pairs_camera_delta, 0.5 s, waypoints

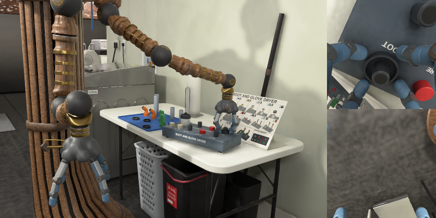R -268 258 973, -2 98 20, 58 -16 80, 195, tips 0 -110 179, 109 0 179, 0 109 179, -109 0 179. L 357 120 1705, -2 98 21, -82 10 -56, 68, tips 0 43 178, 43 0 178, 0 -44 179, -44 0 179. Base. Camera 547, 2 -98 -20

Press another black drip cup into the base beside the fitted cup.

R: position x=+0 y=+0 z=+0 | L: position x=-4 y=-36 z=-3 thumb thumb_x=+0 thumb_y=+0 thumb_z=+0 index index_x=+0 index_y=+0 index_z=+0 middle middle_x=+0 middle_y=+0 middle_z=+0 ring ring_x=+0 ring_y=+0 ring_z=+0 | base forward=+0 left=+0 turn_left=+0.0
